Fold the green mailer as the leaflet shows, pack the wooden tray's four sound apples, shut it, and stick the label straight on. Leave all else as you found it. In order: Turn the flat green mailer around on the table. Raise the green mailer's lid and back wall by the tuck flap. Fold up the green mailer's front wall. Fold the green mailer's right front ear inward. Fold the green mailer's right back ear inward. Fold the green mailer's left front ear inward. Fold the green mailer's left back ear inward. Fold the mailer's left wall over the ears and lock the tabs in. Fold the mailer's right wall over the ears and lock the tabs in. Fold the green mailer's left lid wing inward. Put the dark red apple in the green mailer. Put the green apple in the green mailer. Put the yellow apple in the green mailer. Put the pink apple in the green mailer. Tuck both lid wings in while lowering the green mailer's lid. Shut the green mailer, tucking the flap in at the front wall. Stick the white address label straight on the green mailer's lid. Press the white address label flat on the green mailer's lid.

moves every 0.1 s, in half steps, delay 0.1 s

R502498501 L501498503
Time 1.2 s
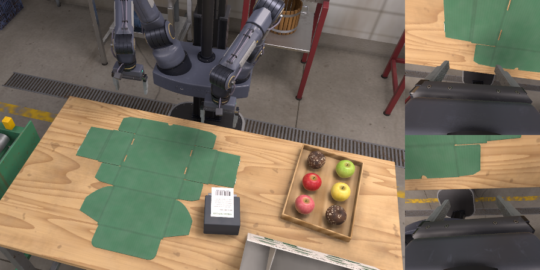C550 R433782542500600500402500519110e429687611 L521779496500600500402500519110e562692556

R495504481500482500500 L519498497
R488512447500454500500 L546498489
R481520422500434500500 L567500481
R479522415500426500500 L572500478
R479520415500426500500 L573498481
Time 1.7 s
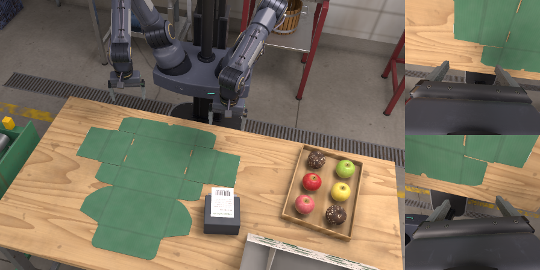C550 R429786528500600501402501479110e427690597 L532779492500600500402500519110e567693557

R480520418497426501500 L571498482
R479520417497426501500 L571498482
R480520418498428499500 L571500482
R479520415500426500500 L571498482
R479520415499426502500 L571498482
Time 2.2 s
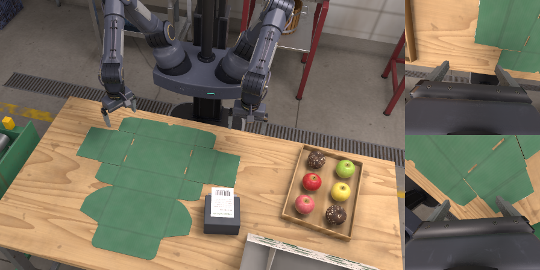C550 R424791506500600501435501424110e423700577 L550779487500600500402500519110e573693557

R482526421497430501500 L553498488
R483536428498434499500 L528500495
R485552448500454500500
R491566475499476502500
R498560495
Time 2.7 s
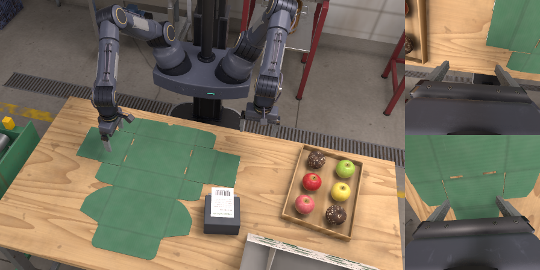C550 R420803490500600501477501403110e420713563 L557779485500600500402500519110e574694557

R501542503
R501522503
R501516503
R501512503
R499510502
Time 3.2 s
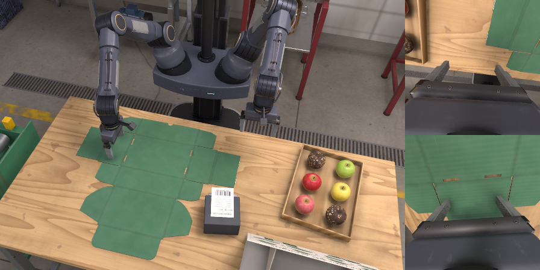C550 R420810490499600500477500403110e419716561 L557779485500600500402500519110e574694557

R499508502
hold
hold
R486510503
R471512503
R447512508500500500500
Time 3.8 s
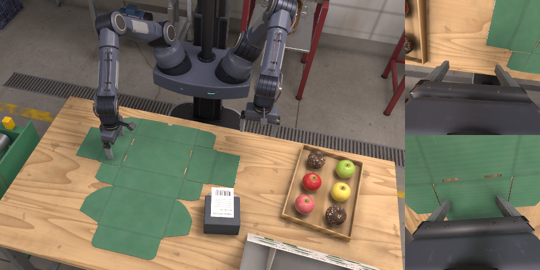C550 R419810490500600500477500403110e418716561 L557779485500600500402500519110e574694557

R430512516
R420512525499506502500
R425512533502510501500
R434512544502516501500
R446512551499522502500
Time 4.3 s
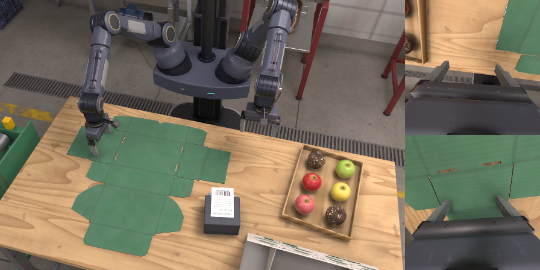C550 R403810495501600500472500404110e412717565 L557779485500600500402500519110e574694557

R465512557499528502500
R481512559502530501500
R503512560500534500500
R515512561500538500500
R530512558500540500500
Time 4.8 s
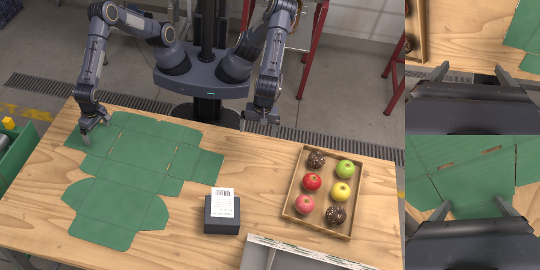C550 R399810507500600500449500414108e411711572 L557779485500600500402500519110e574694557

R541512552500538500500
R552512546500538500500
R556512541500538500500
R556512532500536500500
R550512526500530500500
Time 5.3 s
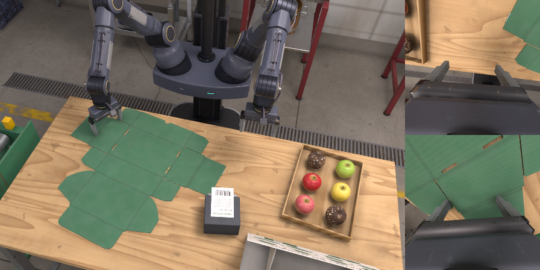C550 R410810518500600500423500437109e417702579 L557779485500600500402500519110e574694557

R534512517500518500500
R518512510500508500500
hold
hold
R506504502 L450508526500480500484
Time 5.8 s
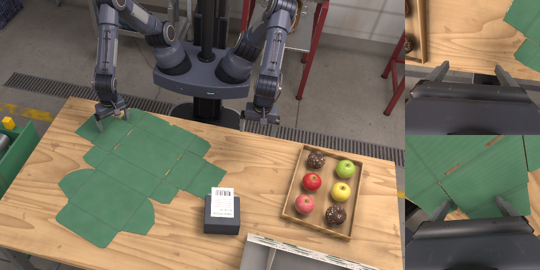C550 R414810520500600500418500442109e419701579 L557779485500600500402500519110e574694557

R506494502500502500472 L399516553500460500468
R496478498500500500500 L372520567500450500500
R485466494500496500460 L369520568500448500460
R468470484498488499460 L372522565500448500460
R451482477498482499460 L372522565499448502460
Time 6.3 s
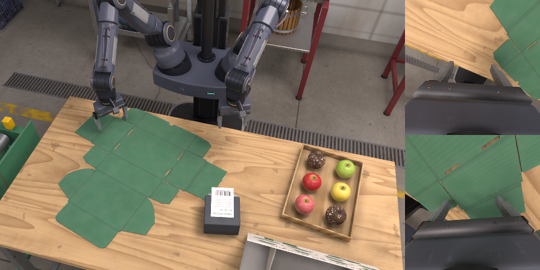C550 R411805518500600500420500440094e419700581 L528784500501600500402501479073e564691560

R440492472500480500460 L372522567499448502472
R437498469500478500460 L372522567499448502470
R438500467500478500469 L374522566500448500500
R436500466499478502469 L372522565500448500481
R437498469499478502500 L374522566501448503500
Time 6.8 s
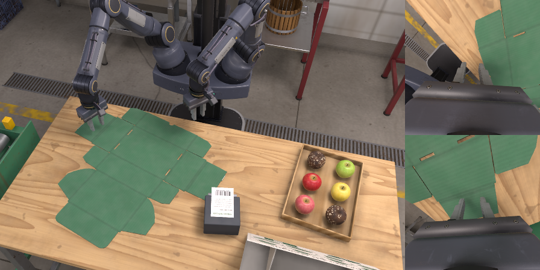C550 R395804510500600500433500426022e412707576 L495790517501600500422501438015e545691561

R437498469499476502487 L374526566501448503484
R439502470500478500500 L384534559499452502500
R446506473500480500493 L405544549500462500500
R458512480500484500500 L444558530499476502500
R471514486499488502500 L477568514
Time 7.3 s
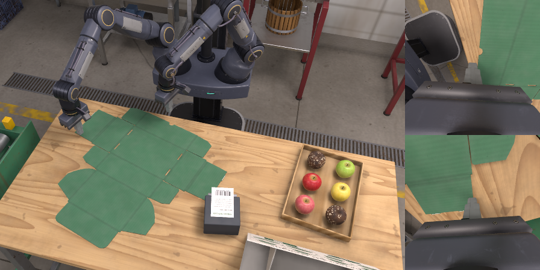C550 R380806503501600500448501415000e407717570 L469801530501600500449500414000e523696564

R487516495 L499554502
R496514498 L504532502
R501512503 L504516502500500500500
R501510503 L502512501
R502508501 L503510499
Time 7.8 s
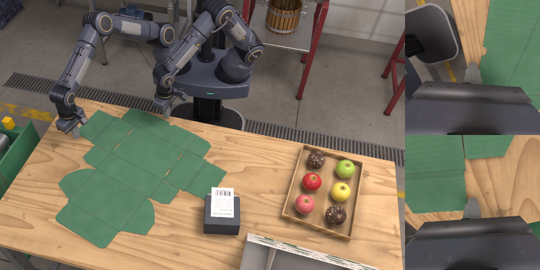C550 R378810502500600500450500414000e406720569 L468810531500600500450500414000e518699562

R502506501 L502506501
hold
hold
R503500503 L500500496
R506498507 L495500491
R505498513500502500500 L498500490500502500500
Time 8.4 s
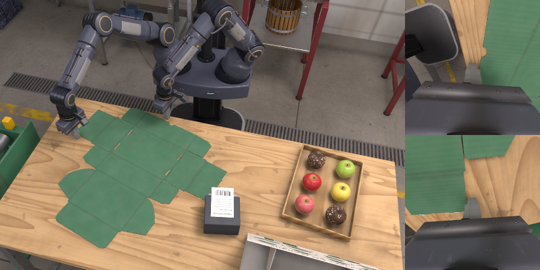C550 R378810502500600500450500414000e405720569 L468810530500600500450500414000e518700561

R504498521500504500500 L503500497499504502500
R502498531500508500500 L510500502499508502500
R504498541500512500500 L516498503500512500500
R508498558500518500500 L521500502500518500500
R511498572500522500500 L525498498500522500500
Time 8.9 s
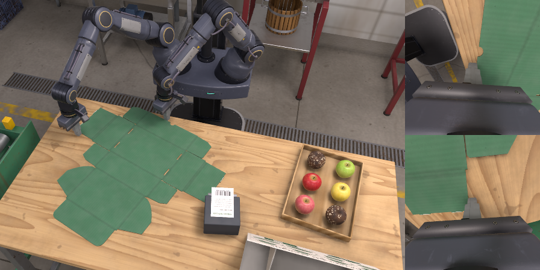C550 R379810509500600500444500417000e406714575 L469810529500600500444500417000e520700560

R518498586500528500500 L530498495500528500500
R524498593500532500500 L532500492500532500500
R533498601500536500500 L536500483500536500500
R543498599500538500500 L539498475500538500500
R550498586501536498500 L538498471500536500500
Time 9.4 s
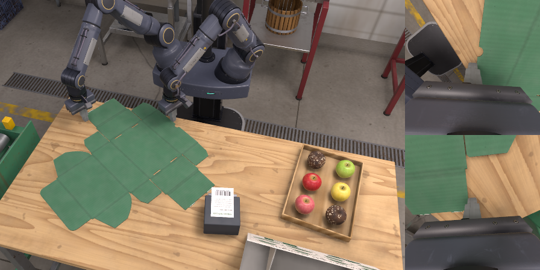C550 R385810531500600499424499436000e410701589 L477810526500600500424500435000e527699556

R550498571501532498500 L534500471499532502500
R532498542 L520500483499520502500
R513498516502506501500 Le508502491
hold
hold
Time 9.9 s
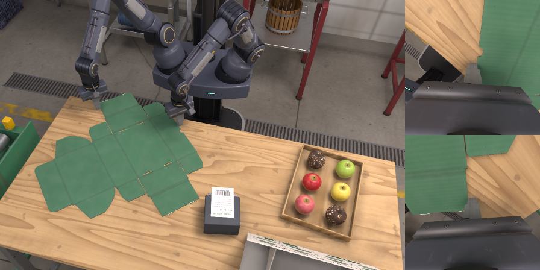C550 R392810543500600500413500451000e414697595 L482810522500600500413500451000e532699553

hold
hold
hold
R504496502
hold
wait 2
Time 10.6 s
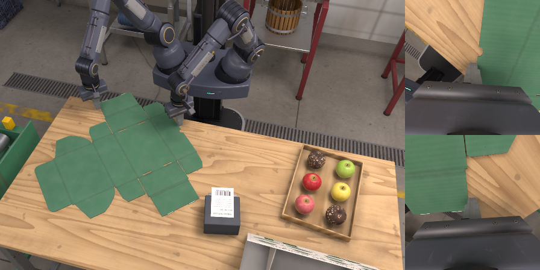C550 R393810543500600500413500451000e414696595 L482810522500600500413500451000e531699553

R512500512500506500500 L509498495500506500500
R526500526500512500500 L515498489500512500500
R540498539498520499500 L522498479500520500500
R551498548498526499500 L524498473500526500500
R564500553500530500500 L525498463500530500500
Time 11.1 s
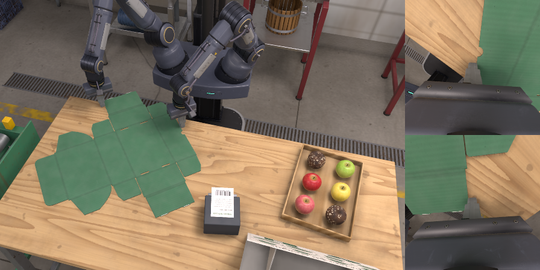C550 R399810550500600500407500462000e417693600 L486810518500600500407500462000e535699550

R576502556500534500500 L528498455499534502500
R586506554500536500500 L526500448499536502500
R590508549500538500500 L523498447500538500500
R594506544501538498500 L520500443500540500500
R597502539501540498500 L515500443500540500500
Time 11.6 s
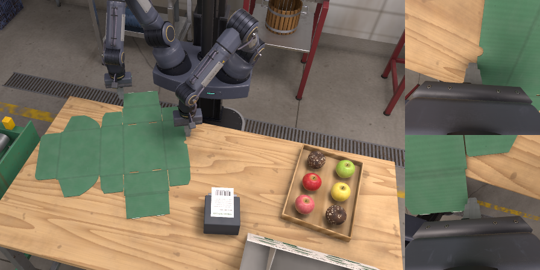C550 R421812563500600500400500493000e424688607 L492810504500600500400500494000e540704543

R600500531500540500500 L512500442500538500500
R600500525500540500500 L507498442499538502500
R604500522501540498500 L504498445499540502500
R601498517501540498500 L498498449498540499500
R604498511501540498500 L493500449498540499500
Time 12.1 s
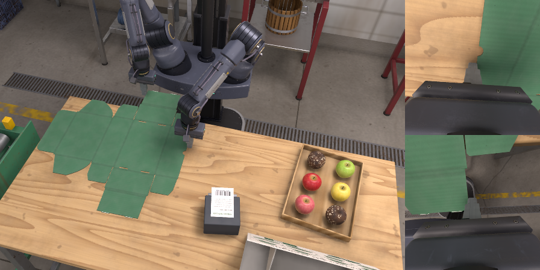C550 R446812569500600500404500528000e429687606 L493810490500600500404500528000e543711535

R602500504500540500500 L488500451500538500500
R603500498498540499500 L483500454500538500500
R602500491499542497500 L478498454500540500500
R598498485499542497500e550504448 L475498457499540502500
R596496473501540498500e556506450 L474498459499536502500
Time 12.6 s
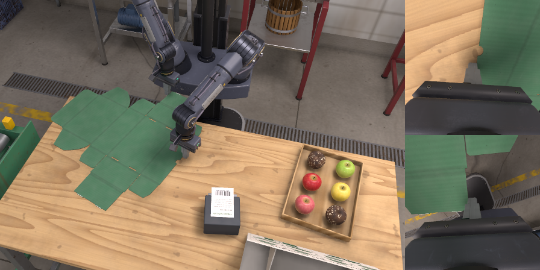C550 R471812568499600500419499559000e441686594 L488810477500600501420500560000e539721528

R602494443501540498500e566510441 L491486464498524499500
R605492410498540499500e573518431 L514472473498508499510
R610490379496542498500 L543458490502494501508
R602490361493540497500 L561458515506488500511
R580488367491534496500 L572456530509484499500
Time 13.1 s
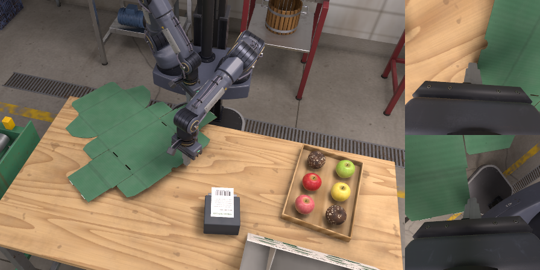C550 R497811547499600502444498583000e459691577 L494803469500600498424501564005e542721528

R549494410496526498500 L581448513504482500511
R524496454496514498500 L589448505503482499500e562466518
R507498483 L585456504503482499500
L556472502500488500500
L521488502
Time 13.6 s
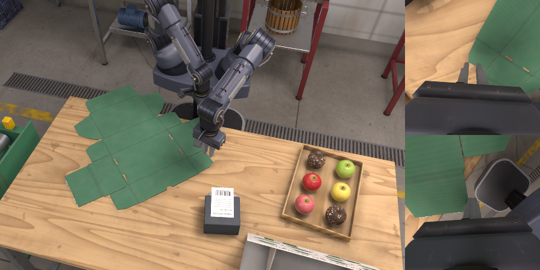C550 R504810535500600501454499589000e464695571 L513792470500600500415500553016e555713532

hold
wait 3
L499498502
R497500501 L497498501
hold
L499498502
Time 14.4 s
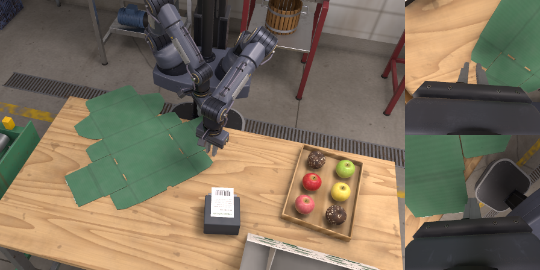C550 R504810535500600500454500589000e464695572 L514792470500600499415500553016e556712533

hold
hold
R497486507 L499502508500486500500
R487472510500498500500 L498504514500472500497
R442470508500480500500 L499506519500466500500
R394478505500460500500 L499506519500466500500
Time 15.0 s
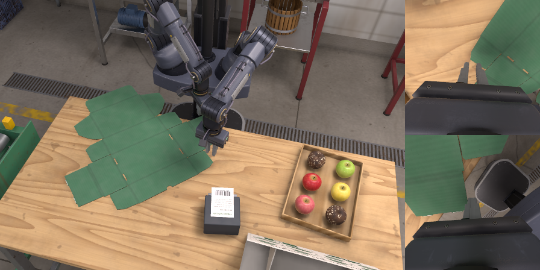C550 R502807536500600500452500588000e459692575 L514793472500600500409500542016e556710534

R366482504500450500500 L499508517500468500500
R364482503500448500500 L499506517500468500496
R366482504500450500500 L499506517500466500500
R368482503500450500500 L501506518500466500500
R366482504499448502500 L501506518500466500500
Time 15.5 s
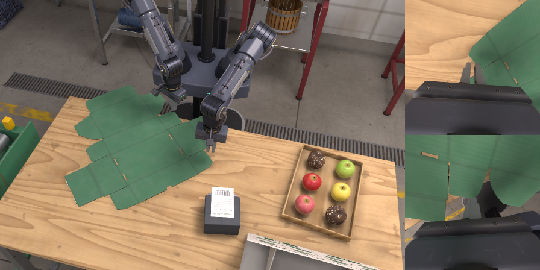C550 R469802537501600500420501560000e436690587 L513795476500600500401500513009e555708537

R366484504499448502500 L501506518500468500500
R366488504499448502500 L499508519500468500500
R367492502501448503500 L499508517500466500503
R368496503501448503500 L501508518500466500503
R373500503500450500500 L499506517500468500497
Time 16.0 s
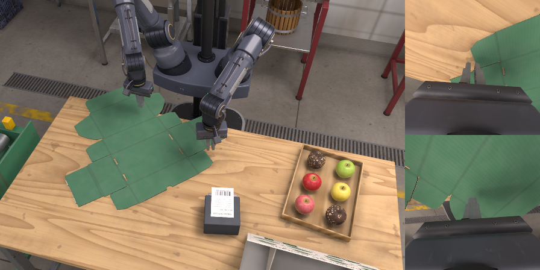C550 R434799538500600500402500519000e424690598 L513797480500600500401500484009e554705539

R373502503500450500500 L501506518500468500500
R371504502499450502500 L502508516499466502488
R371504502499448502500 L502512516499468502500
R371504502499448502500 L500518515500472500500
R375504503499450502500 L501522513500478500500
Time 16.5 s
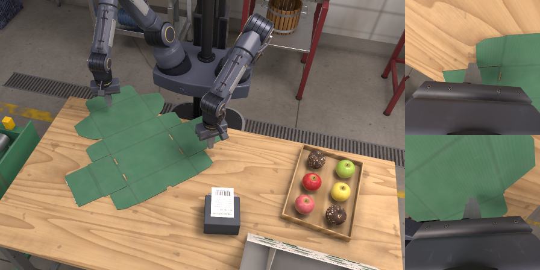C550 R401800538501600500403501475000e416694598 L513800484500600500410500457000e552703541

R379508503499454502500 L502526512500484500500
R414526503500466500500 L501530507500490500500
R456542501499480502500e465532481 L501532503
R485540500 L502528501
R497524501499498502500 L502520501
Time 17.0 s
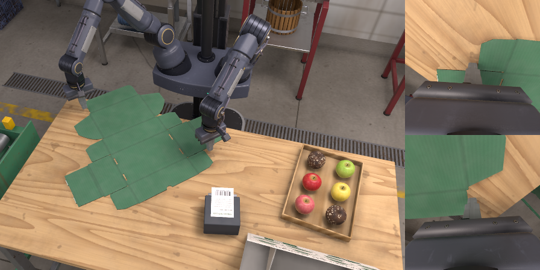C550 R379807539500600500415500448000e407702595 L513807485500600500415500447000e550705539

R504514502 L502514501
R506510502 L500508500
R507504503 L496504498
R510500507 L495500496
R515498515500504500500 L495498487500506500500
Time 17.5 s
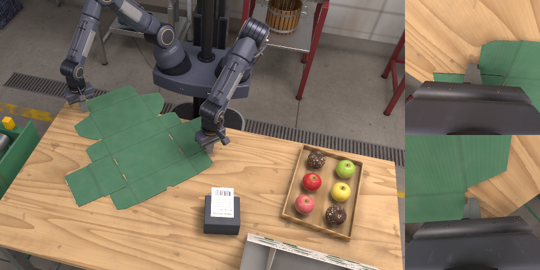C550 R379810539500600500415500448000e407702594 L513810485500600500415500447000e549706538

R524498525500512500500 L496498472500512500500
R539498541500520500500 L496498453500520500500
R555498554500526500500 L492498436500526500500
R570498560500532500500 L487500423500532500500
R575498558500534500500 L482500419499534502500
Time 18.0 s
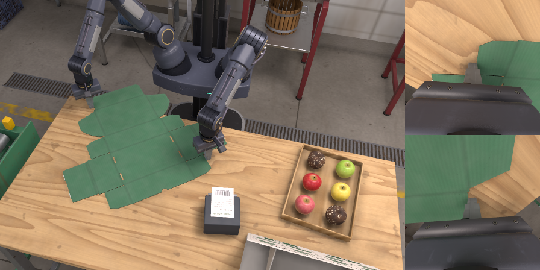C550 R389810548500600500408500461000e413696601 L510810474501600500408501461000e547716531

R576500552500534500500 L479500422499534502500
R574500546501532498500 L477498425500530500500
R565500536501526498500 L478498439498526499500
R551500524500518500500 L481498453497520501500
R531500513500510500500 L489498476
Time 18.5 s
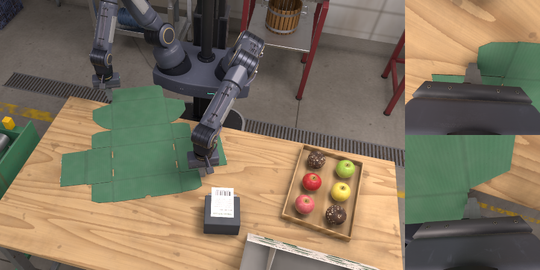C550 R407811559500600500401500487000e420691607 L505810455500600500401500487000e539733522

hold
hold
L502498501500500500500
hold
hold
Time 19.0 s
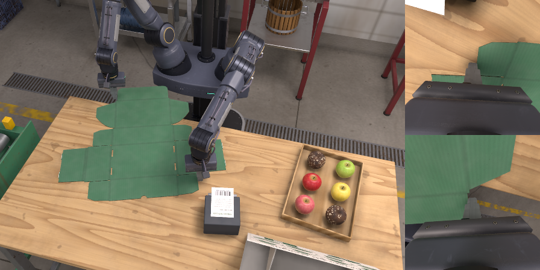C550 R409811560500600500400500490000e420690607 L504810453500600500400500490000e538735521

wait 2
R502498501
L504498502
R504498502
hold
R502498501
hold
R502494501 L501494503
